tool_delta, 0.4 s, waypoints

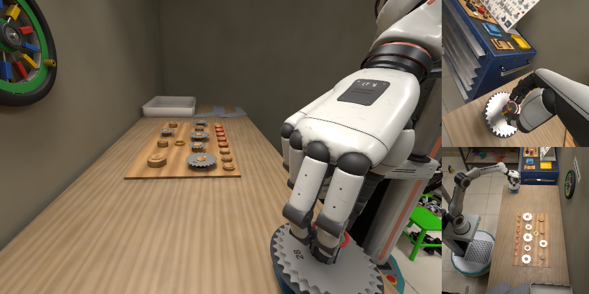R 148 188 192, 0 100 0, -84 0 -54, 35, tips 21 37 176, 34 93 178, 9 93 178, -15 61 80, -31 59 73. Base. Camera 319, 1 39 92, 100 -3 0

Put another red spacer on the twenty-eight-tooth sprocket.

R501500506500500500485t501508498i499495499m500498499r501500500l501500500
